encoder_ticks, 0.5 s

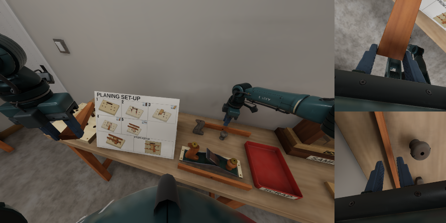R joints 85 44 -102 66 -86 74 -50, 563 -340 79, 0 1 -100, -95 32 0, 25. L joints 130 74 -109 131 -69 98 -114, 310 282 293, 0 0 -100, 16 -99 0, 48. Torso joints 475. Base. Head 0 41. Camera 114 0 551, 75 0 -66, 0 -100 0
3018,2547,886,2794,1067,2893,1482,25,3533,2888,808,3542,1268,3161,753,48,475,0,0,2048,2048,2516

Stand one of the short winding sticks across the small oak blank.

3001,2541,884,2785,1060,2873,1481,25,3533,2888,808,3542,1268,3161,753,39,475,0,0,2048,2048,2516
